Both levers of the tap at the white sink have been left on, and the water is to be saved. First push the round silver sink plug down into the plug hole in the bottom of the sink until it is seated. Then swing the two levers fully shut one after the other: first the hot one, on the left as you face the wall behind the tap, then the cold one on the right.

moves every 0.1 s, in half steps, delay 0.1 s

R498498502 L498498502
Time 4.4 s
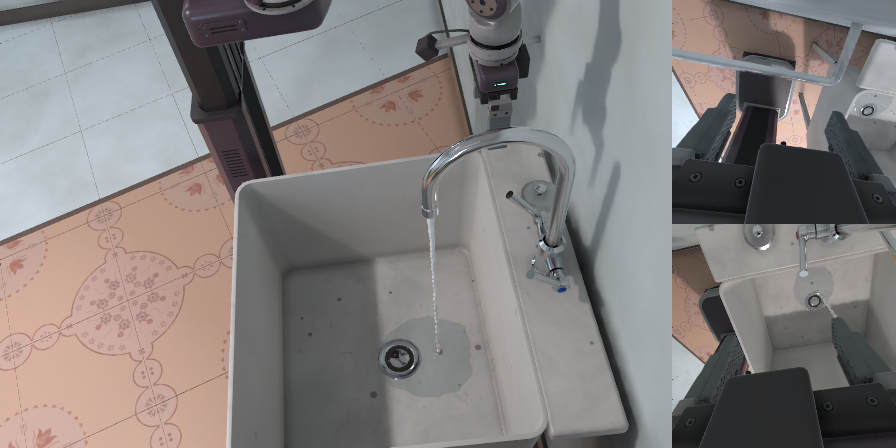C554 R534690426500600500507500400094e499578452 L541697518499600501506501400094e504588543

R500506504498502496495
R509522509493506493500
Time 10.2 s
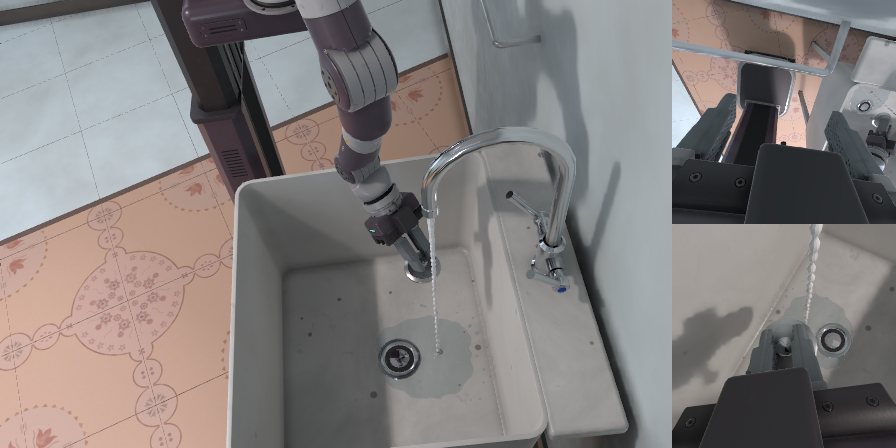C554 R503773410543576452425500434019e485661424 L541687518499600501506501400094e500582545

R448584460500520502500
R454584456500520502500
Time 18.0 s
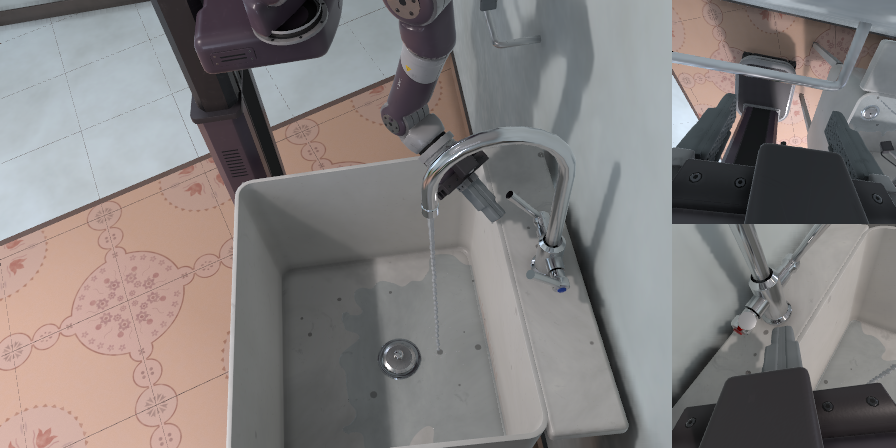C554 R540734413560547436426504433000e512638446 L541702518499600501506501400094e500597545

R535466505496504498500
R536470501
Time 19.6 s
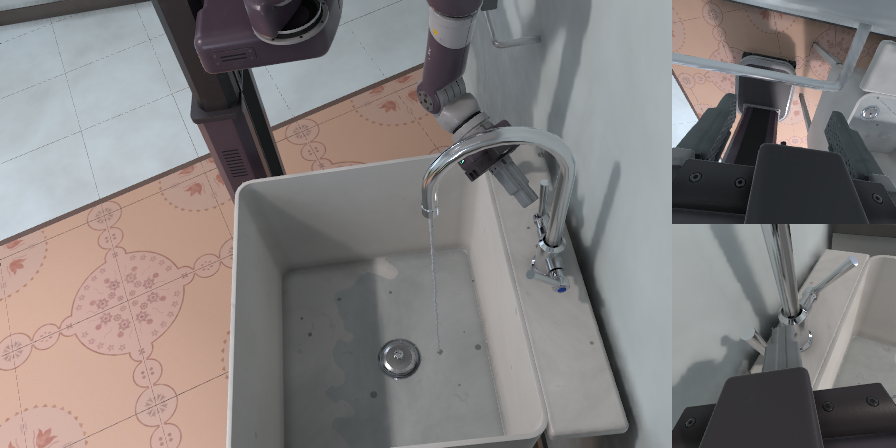C554 R547727410552542426418500443000e517634453 L541702519499600501506501400094e500597545

R447530414490526499500
R464532405492522499500
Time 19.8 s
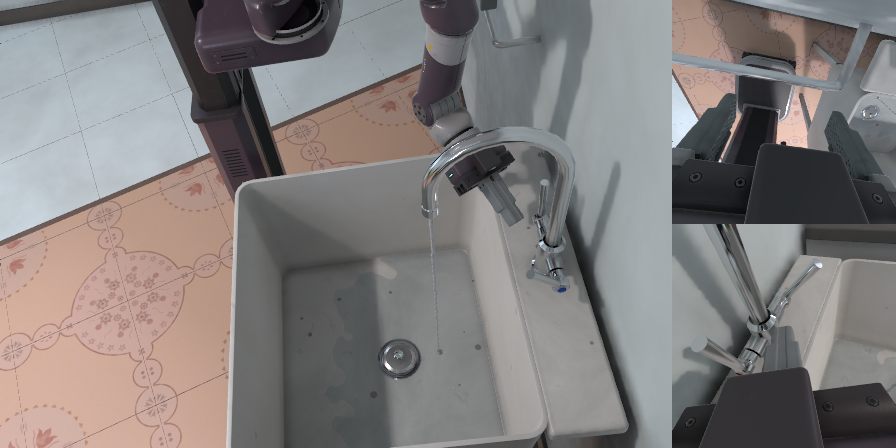C554 R542731401544539419413498451000e515639448 L541702518499600501506501400094e500597545

R477528400494518495500
R490518403495510490500
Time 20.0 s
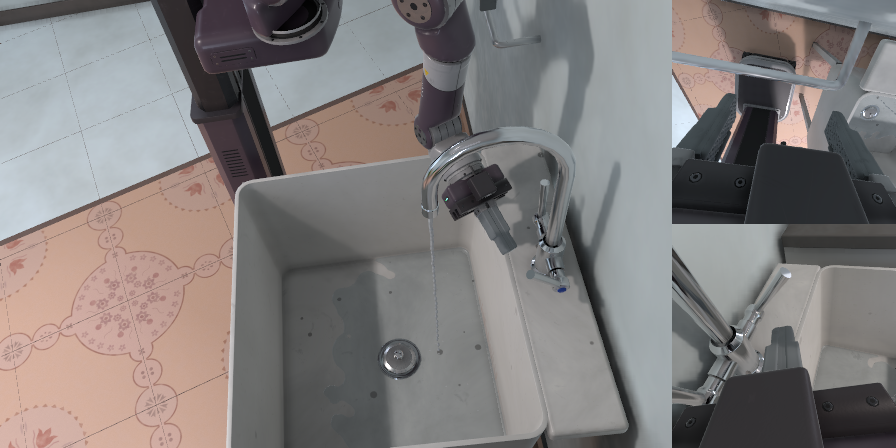C554 R539734389539536415410498457000e513644441 L541702518499600501506501400094e500597545

R506504423497496486500
R518488446498484480500
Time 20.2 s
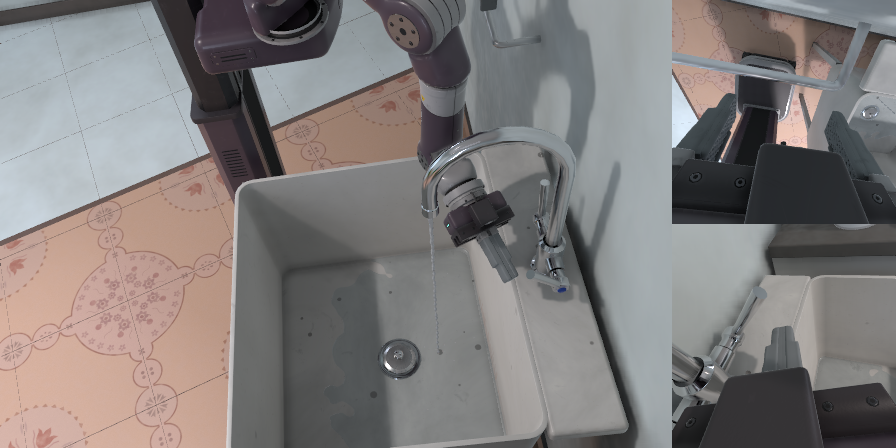C554 R540735380541533415410502457000e509648435 L541702518499600501506501400094e500597545

R530476475500476478500e471500460
R540468497502470478500e477492470
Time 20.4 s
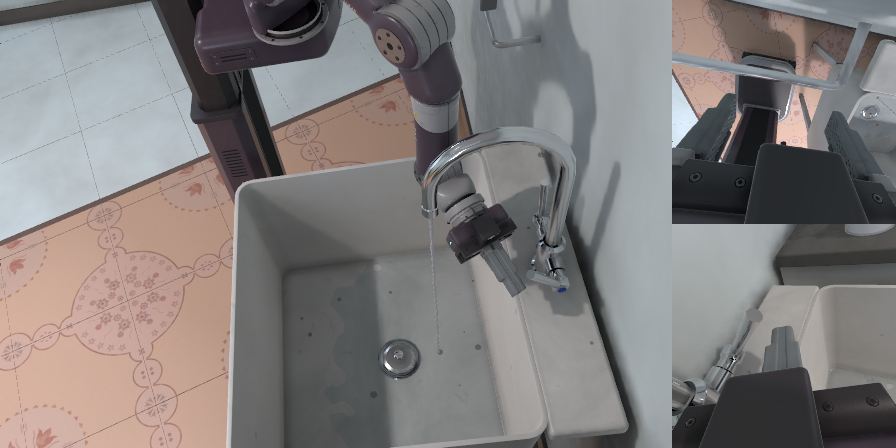C554 R543733376551529419414510449000e506648431 L541702518499600501506501400094e500597545

R547468504502468480500e480494476
R552468502500468480500
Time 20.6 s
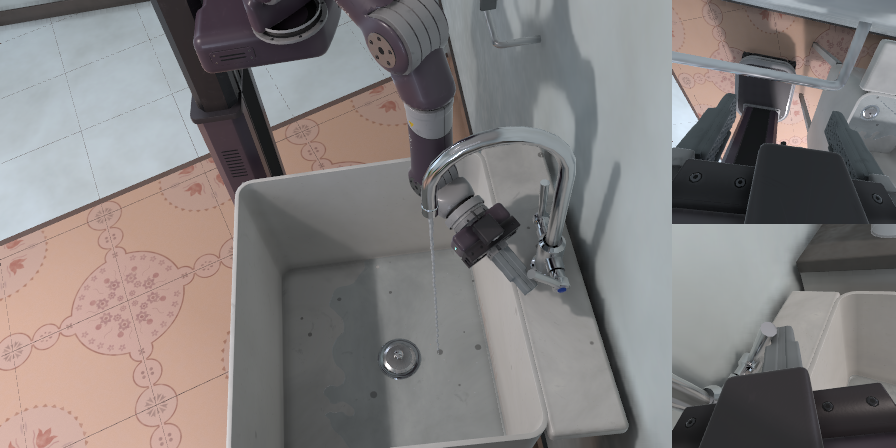C554 R548730376562526426422516440000e504647429 L541702518499600501506501400094e500597545

R554476501501472484500
R550482502501476486500
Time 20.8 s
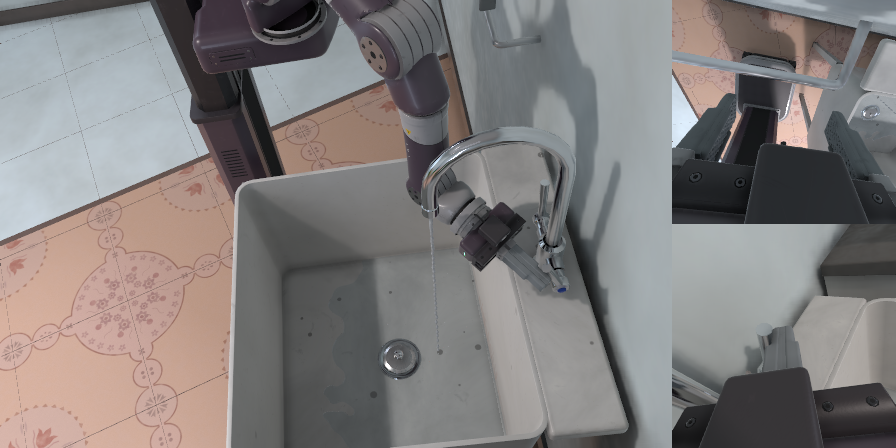C554 R553728376571522433429521432000e503647427 L541702518499600501506501400094e500597545

R540490503499482490500
R532492501499488492500
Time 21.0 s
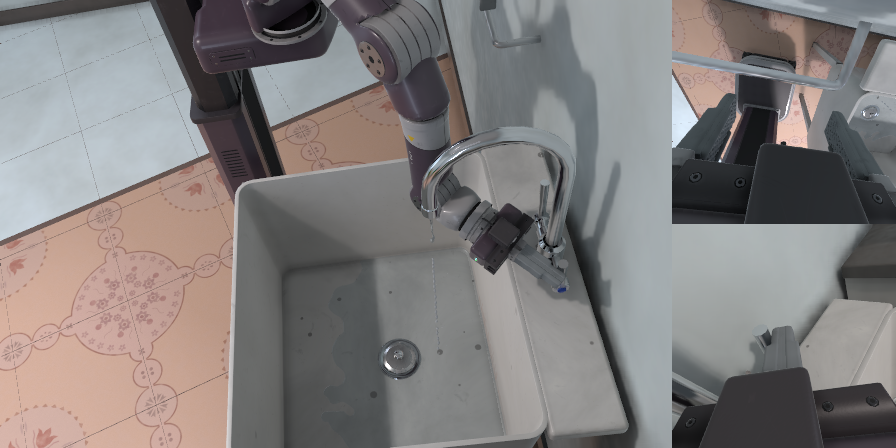C554 R557727376576520438435524428000e502649426 L541702518499600501506501400094e500597545

R520494502
R516494503
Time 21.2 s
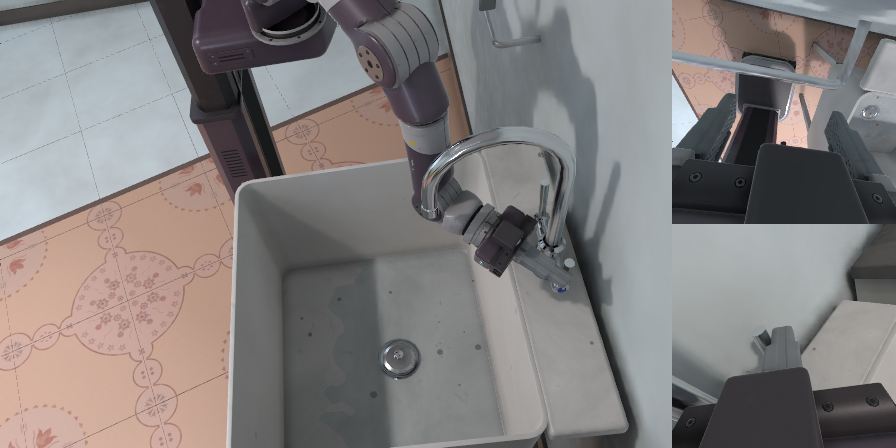C554 R558727376577519440437525427000e502649426 L540702518500600501506501400094e500597545

R514494503498498498500
hold
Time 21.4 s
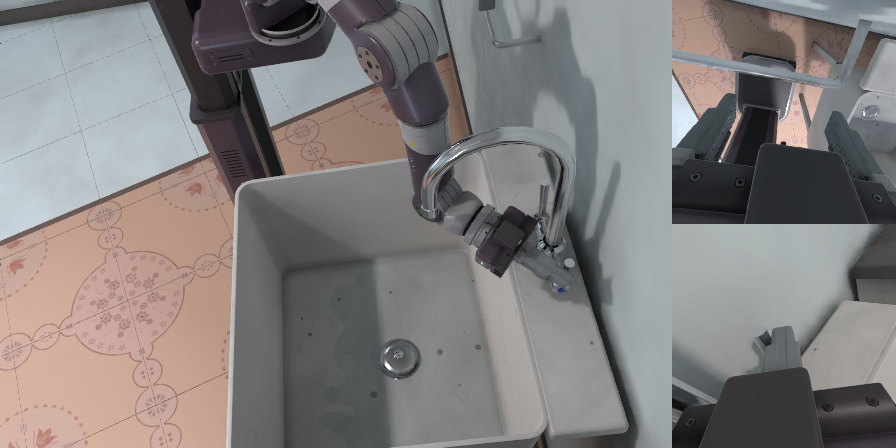C554 R558727376578519440437525427000e502649426 L541702518500600501506501400094e500597545

hold
R492494501498504500500
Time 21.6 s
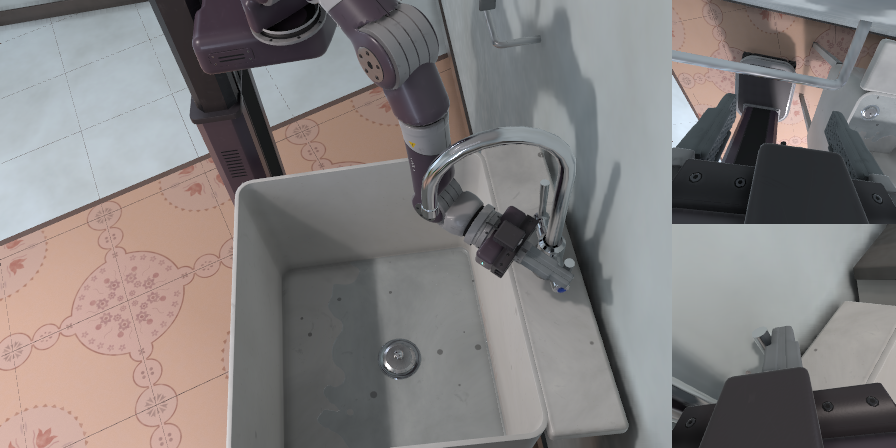C554 R559727376578519440437525426000e502649426 L541702518499600501507501400094e500597546

R470494505496512502500
R446498531494518503500
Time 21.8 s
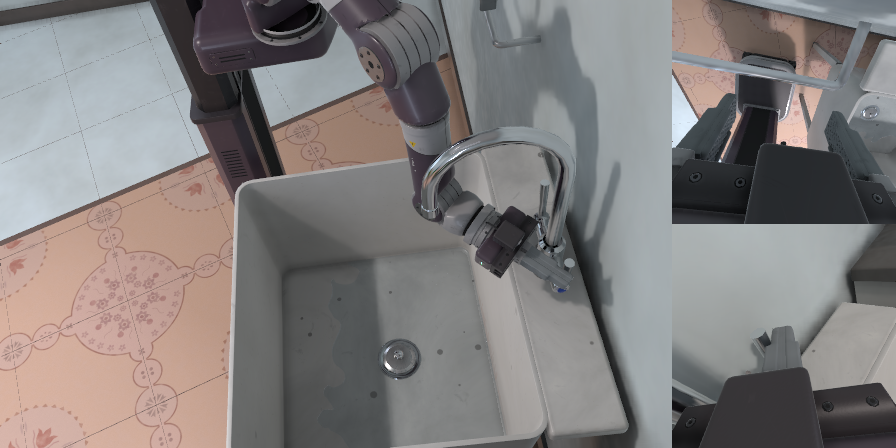C554 R557726376575519437434523429000e502648426 L541702518499600501507501400094e500597546

R432500556494518503500
R430502570494516503500
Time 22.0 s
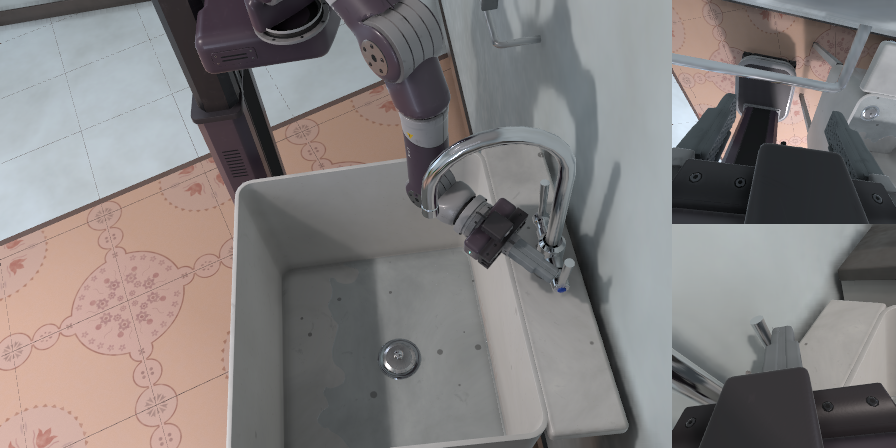C554 R550727382570518431429521433000e502648429 L541702518499600501506501400094e500597546

R434504576494512503540
R434504578496508502540
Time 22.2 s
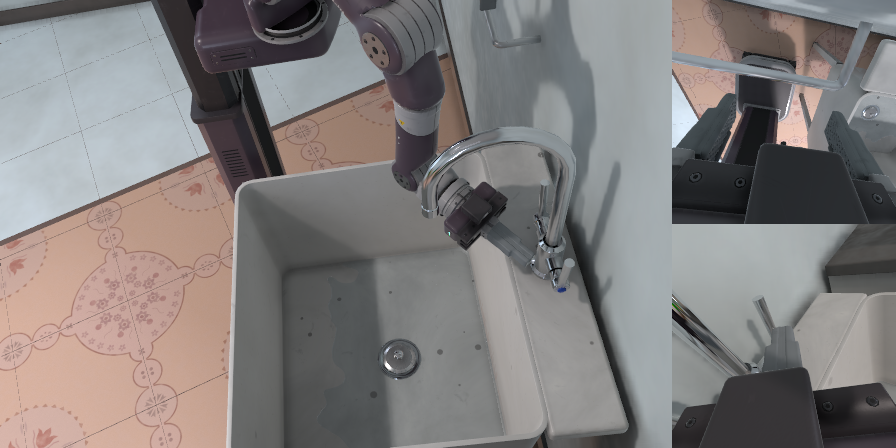C554 R542727390567518428426519436010e503648432 L541702518499600501506501400094e500597545

R436502578496504502540
R436500574496502502539
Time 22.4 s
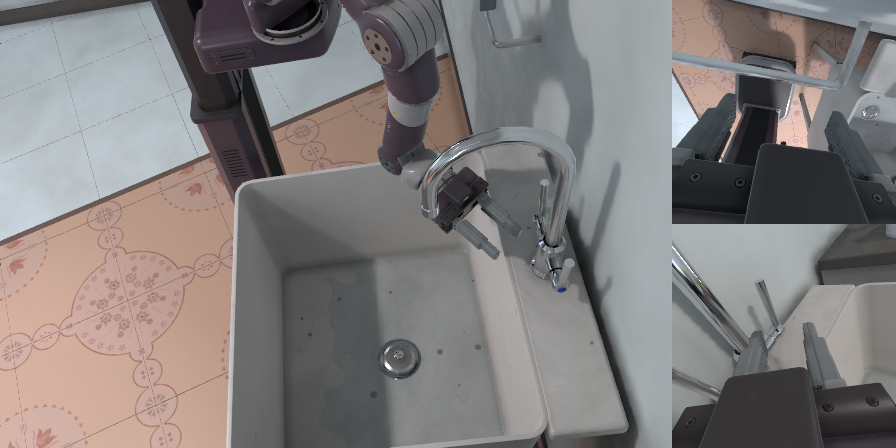C554 R536728399566518427425518437050e503649434 L541702518499600501506501400094e500597545

R438500568496502502540
R448500551498502502516
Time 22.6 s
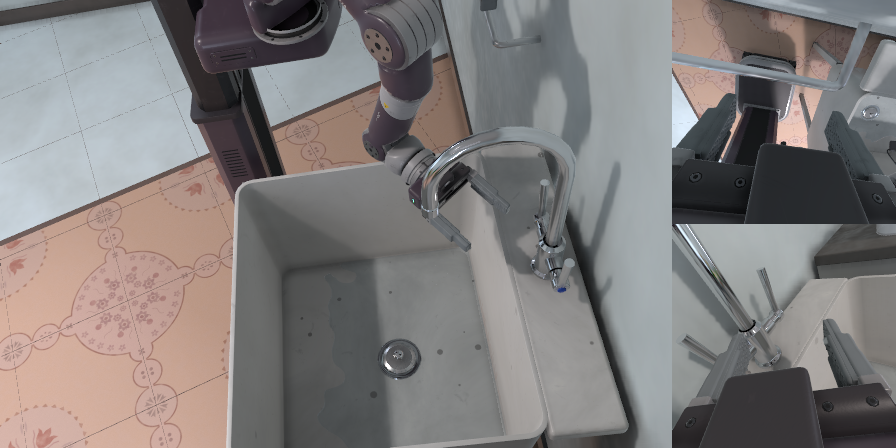C554 R529728406565518426424516437090e503651436 L541702518499600501506501400094e500597545

R463498535
R480498520
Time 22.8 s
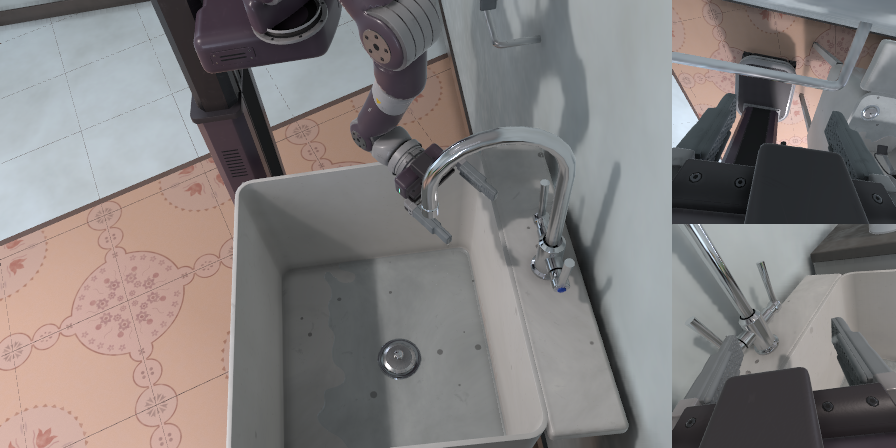C554 R525728410565519426424516437094e502652437 L541702518499600501506501400094e500597545

hold
hold
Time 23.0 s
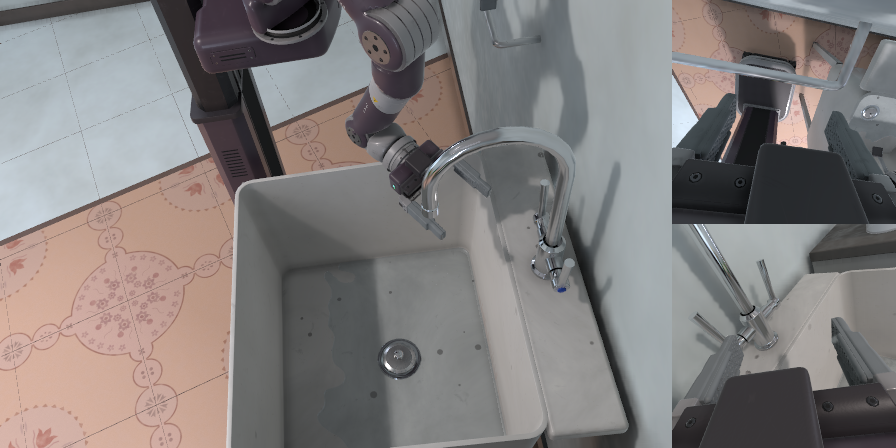C554 R524728411565518426424516437094e502652438 L541702518499600501506501400094e500597545

hold
hold
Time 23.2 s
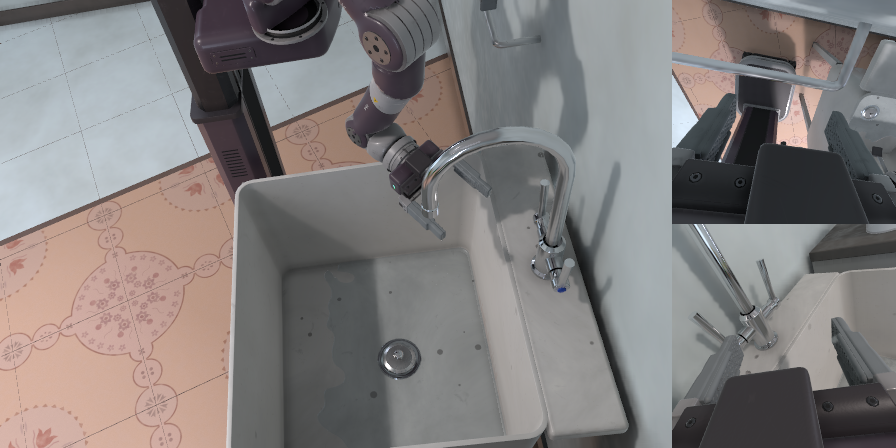C554 R524728411565518426424516437094e502653438 L541702518499600501506501400094e500597545

hold
hold
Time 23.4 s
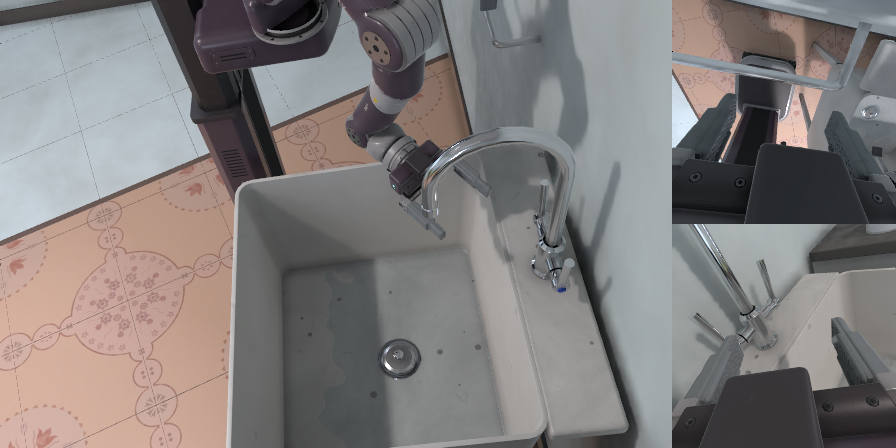C554 R524728411565518426424516437094e502653438 L541702518499600501506501400094e500597545

hold
hold
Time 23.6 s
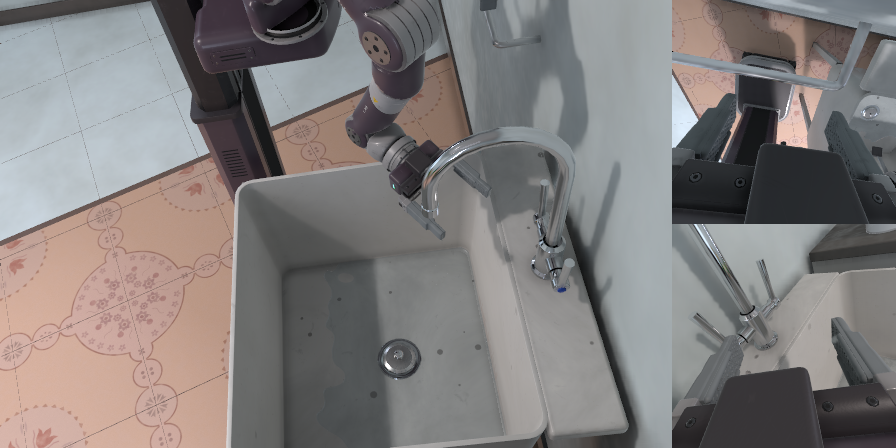C554 R524728411565518426424516437094e502653438 L541702518499600501506501400094e500597545

hold
hold
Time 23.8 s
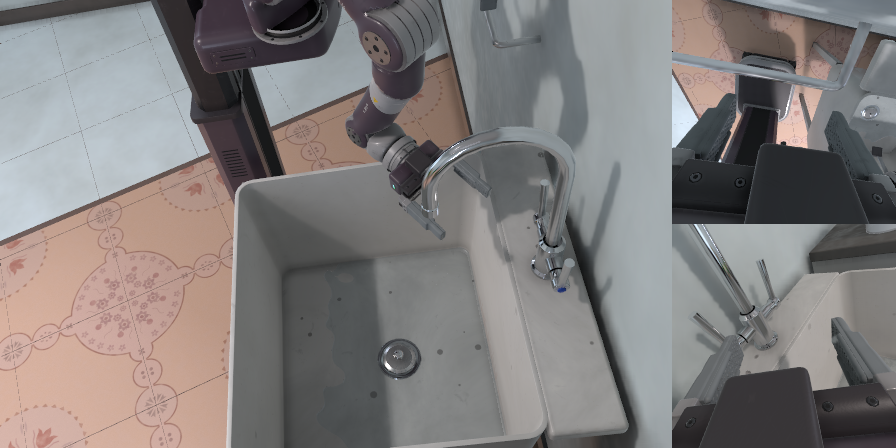C554 R524728411565518426424516437094e502653438 L541702518499600501506501400094e500597545

hold
hold
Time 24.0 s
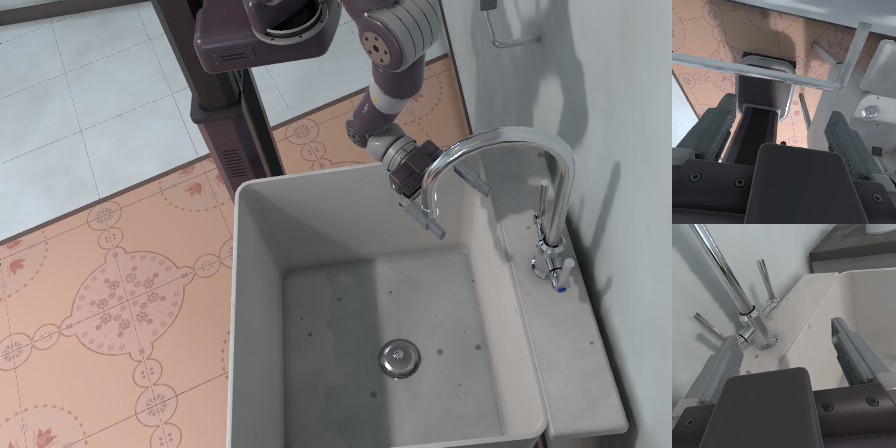C554 R524728411565518426424516437094e502653438 L541702518499600501506501400094e500597545

hold
hold
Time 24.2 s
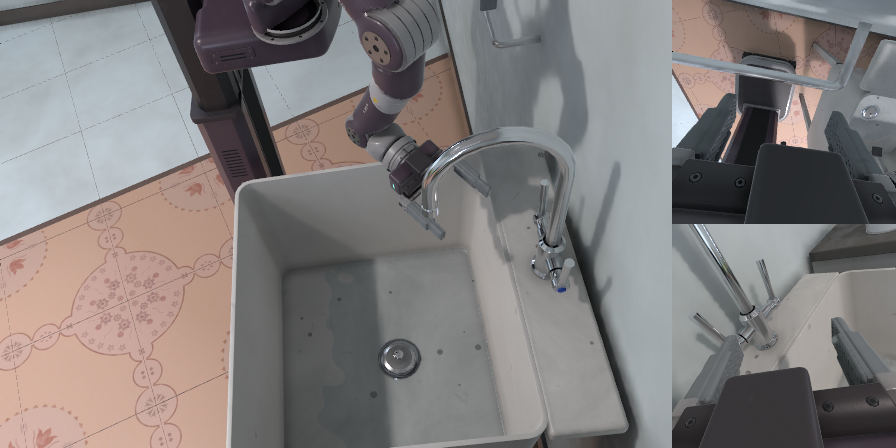C554 R524728411565518426424516437094e502653438 L541702518499600501506501400094e500597545

hold
hold
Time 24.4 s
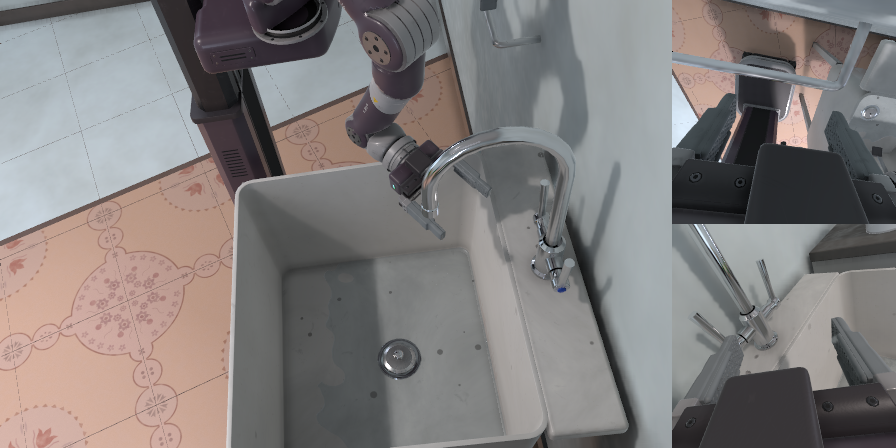C554 R524728411565518426424516437094e502653438 L541702518499600501506501400094e500597545

hold
hold
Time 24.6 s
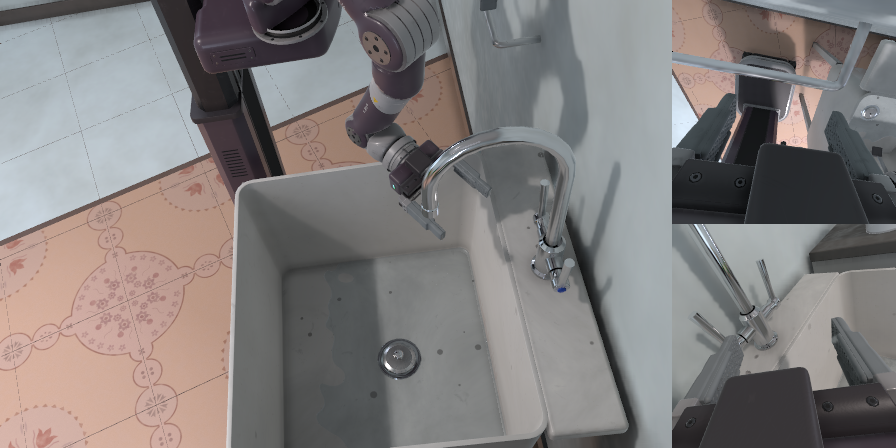C554 R524728411565518426424516437094e502653438 L541702518499600501506501400094e500597545

hold
hold
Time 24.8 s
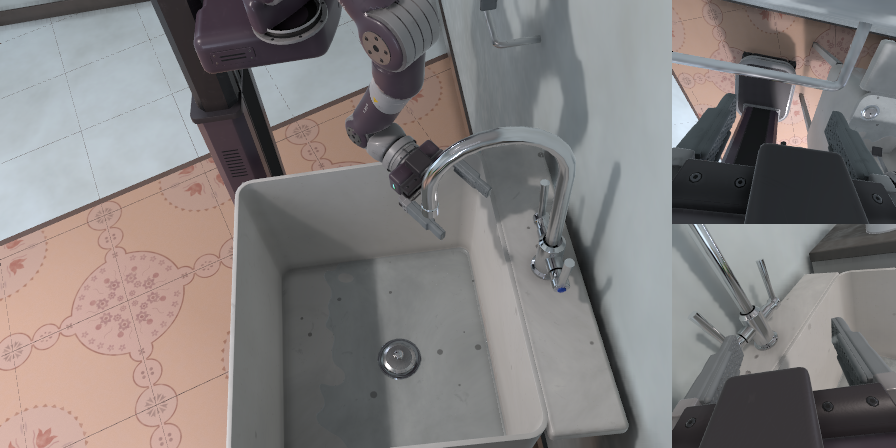C554 R524728411565518426424516437094e502653438 L541702518499600501506501400094e500597545

hold
hold
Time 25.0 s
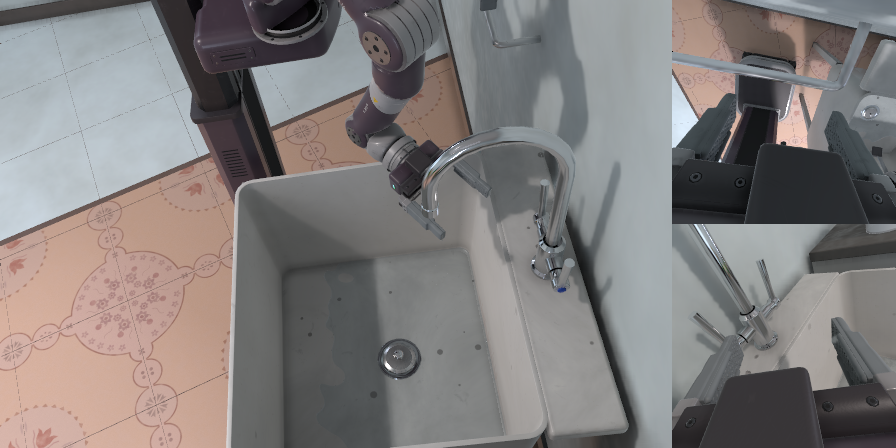C554 R524728411565518426424516437094e502653438 L541702518499600501506501400094e500597545

hold
hold
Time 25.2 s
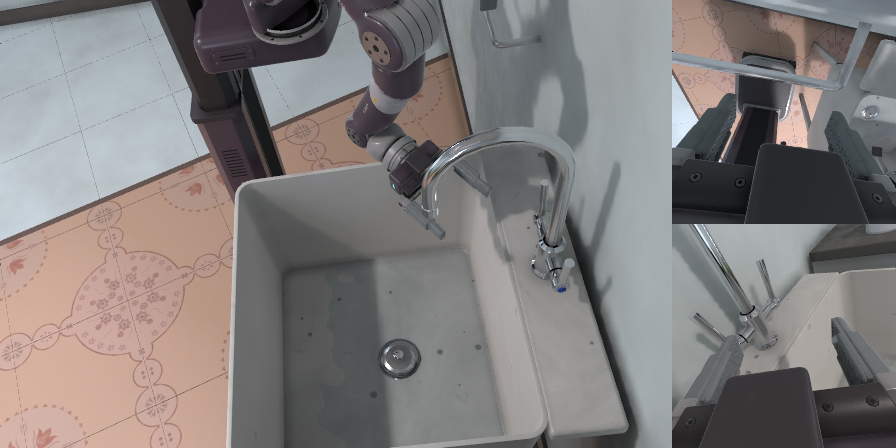C554 R524728411565518426424516437094e502653438 L541702518499600501506501400094e500597545

hold
hold
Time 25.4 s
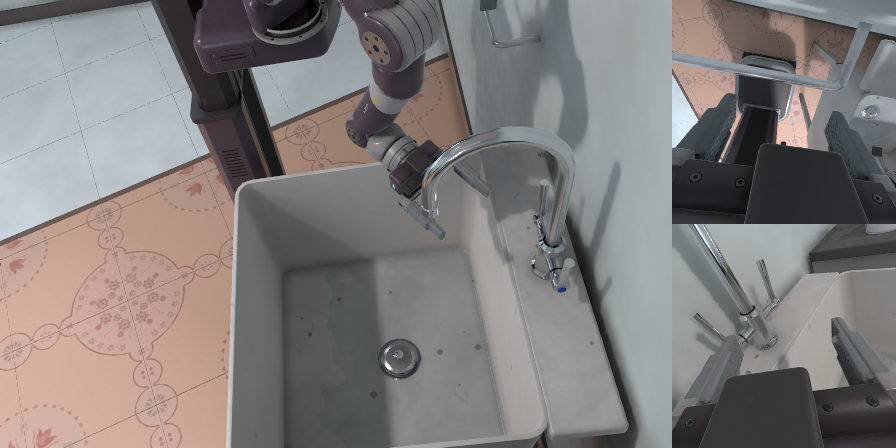C554 R524728411565518426424516437094e502653438 L541702518499600501506501400094e500597545

hold
hold
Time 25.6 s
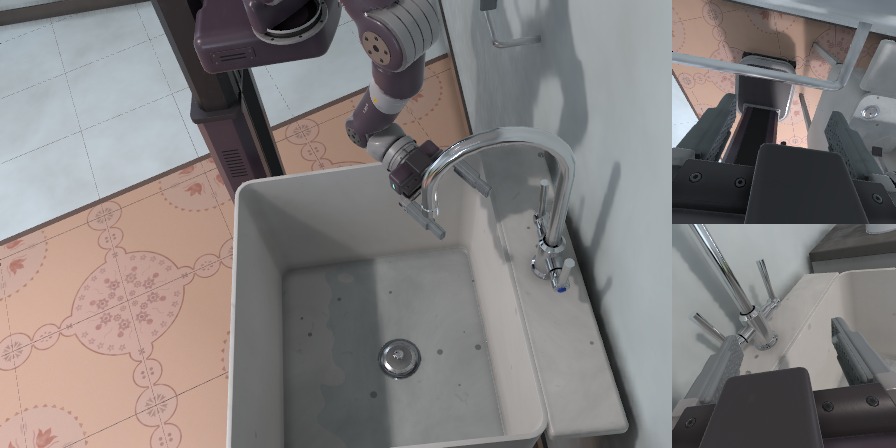C554 R524728411565518426424516437094e502653438 L541702518499600501506501400094e500597545

hold
hold
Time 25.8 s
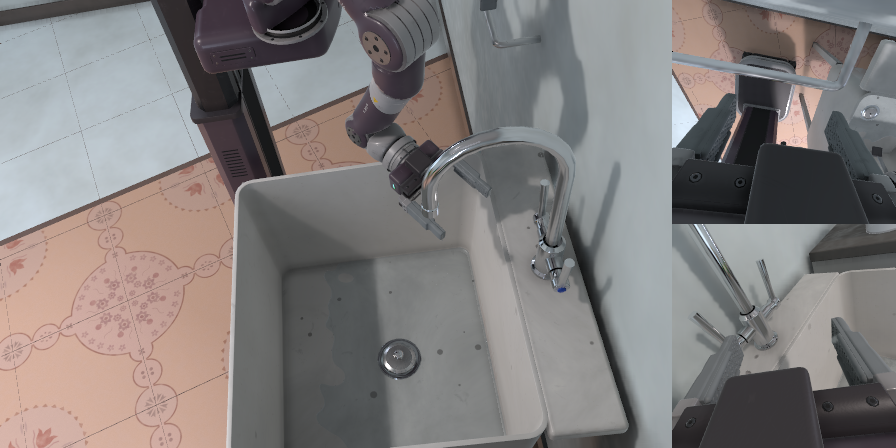C554 R524728411565518426424516437094e502653438 L541702518499600501506501400094e500597545

hold
hold
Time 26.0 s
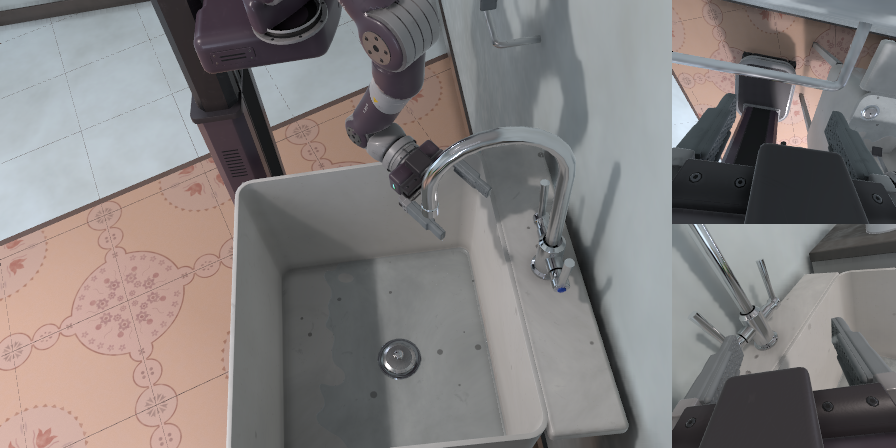C554 R524728411565518426424516437094e502653438 L541702518499600501506501400094e500597545

hold
hold
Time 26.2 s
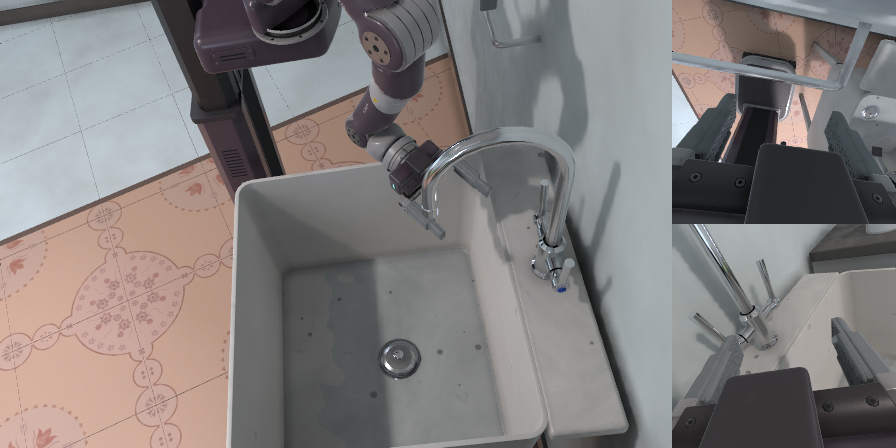C554 R524728411565518426424516437094e502653438 L541702518499600501506501400094e500597545

hold
hold
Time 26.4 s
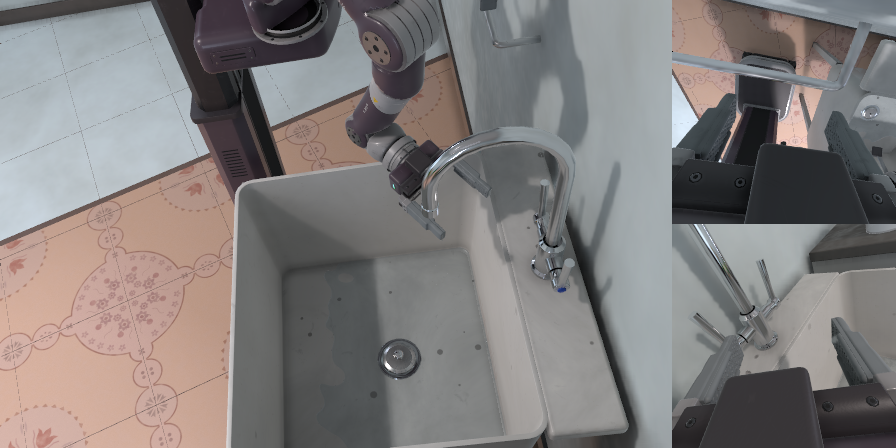C554 R524728411565518426424516437094e502653438 L541702518499600501506501400094e500597545

hold
hold
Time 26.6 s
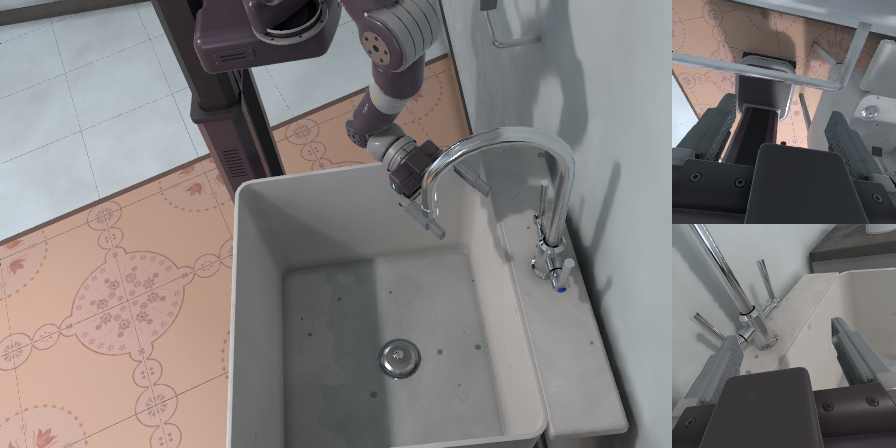C554 R524728411565518426424516437094e502653438 L541702518499600501506501400094e500597545

hold
hold
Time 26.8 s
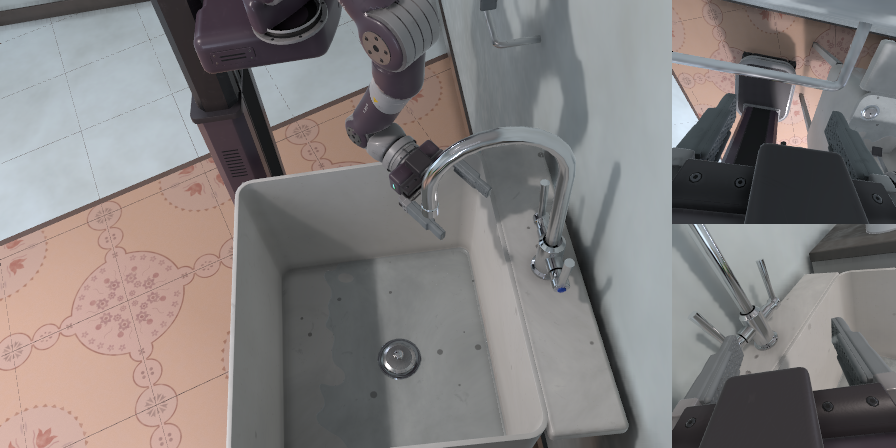C554 R524728411565518426424516437094e502653438 L541702518499600501506501400094e500597545

hold
hold
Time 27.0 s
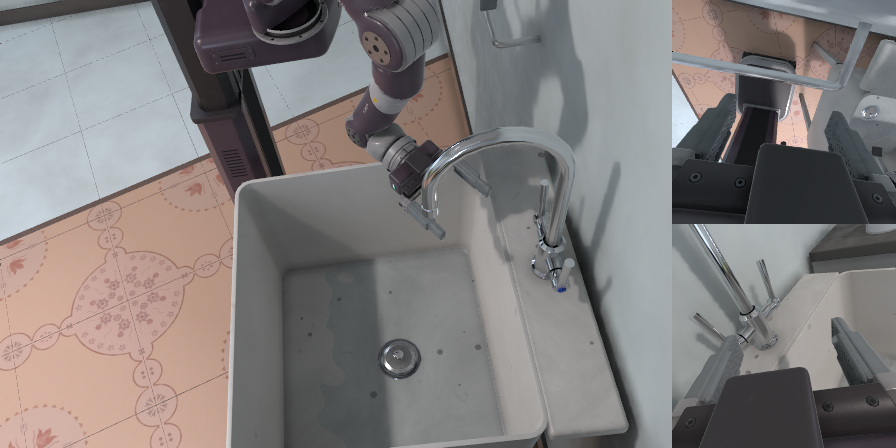C554 R524728411565518426424516437094e502653438 L541702518499600501506501400094e500597545

hold
hold
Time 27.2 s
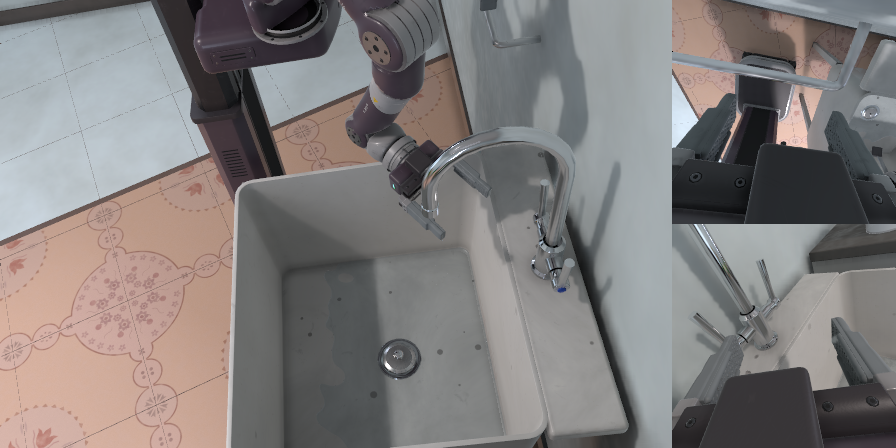C554 R524728411565518426424516437094e502653438 L541702518499600501506501400094e500597545

hold
hold
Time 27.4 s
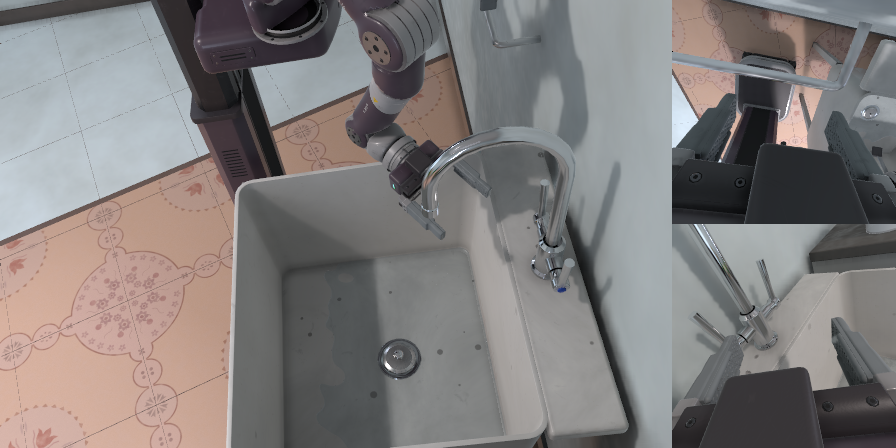C554 R524728411565518426424516437094e502653438 L541702518499600501506501400094e500597545

hold
hold
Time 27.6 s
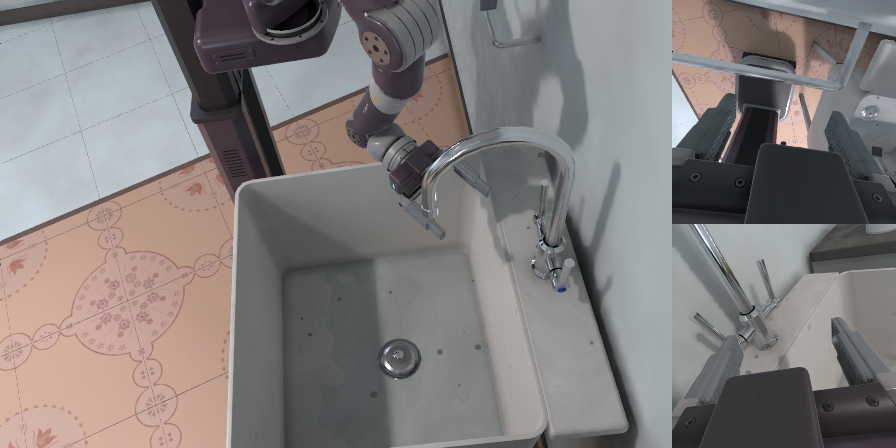C554 R524728411565518426424516437094e502653438 L541702518499600501506501400094e500597545

done
